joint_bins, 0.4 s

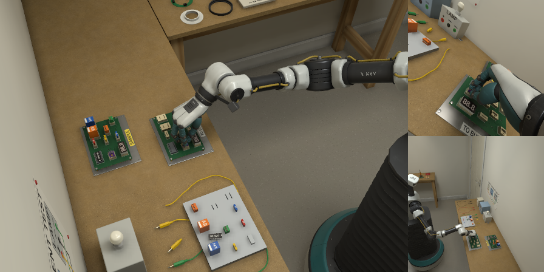R joints 25 53 81 60 -56 -7, 561 -544 45, 22 7 -97, 98 -2 21, 1, tips 16 37 124, 24 52 126, 6 56 125, -10 43 56, -22 42 51. Torso joints 278. Base. Camera 953 172 1140, -33 -51 -80, -84 55 -1

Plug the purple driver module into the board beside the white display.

130 122 124 121 124 121 0 128 128 128 128 128 128 128 128 128 128 128 128 128 128 128 128 128 128 128
